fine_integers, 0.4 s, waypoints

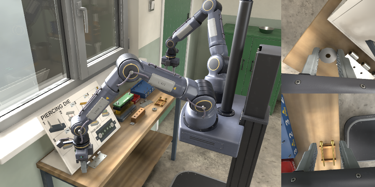R 401 -337 172, 0 0 -100, -100 1 0, 40. L 467 516 39, 0 0 -100, 57 -82 0, 31. Base. Camera -135 1178 862, 39 -79 -46, -89 -45 1
40085,-33731,17213,22127,-22281,25,4012,46732,51615,3904,29966,9378,27,3100,0,0,0

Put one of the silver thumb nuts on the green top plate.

40060,-33764,17215,22128,-22283,31,4012,47450,47747,12357,28703,12760,68,3,1,5,-1
